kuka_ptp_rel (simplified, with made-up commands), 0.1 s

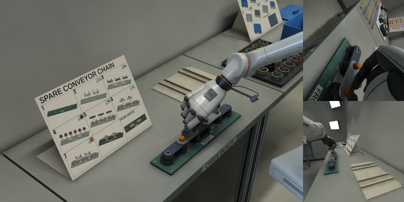R joints -44 -5 127 42 33 -116, 381 416 69, 39 11 -91, -25 97 1, 1, tips 24 49 154, 26 81 156, 9 61 95, -14 57 85, -30 57 77. Torso joints 414. Base. Camera -556 1233 968, 70 -47 -54, -54 -84 3

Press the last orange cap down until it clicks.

PTP_REL {A1 -0.01, A2 0.20, A3 0.12, A4 0.50, A5 -0.24, A6 -0.43}
GRIP(0.0)
SET_thumb({thumb_x 0.0, thumb_y 1.0, thumb_z -0.9})
SET_index({index_x 1.0, index_y -1.1, index_z -0.8})
SET_middle({middle_x 0.0, middle_y 0.8, middle_z -1.3})
SET_ring({ring_x -0.9, ring_y 0.5, ring_z -1.4})
SET_little({little_x -0.2, little_y 0.5, little_z -1.8})
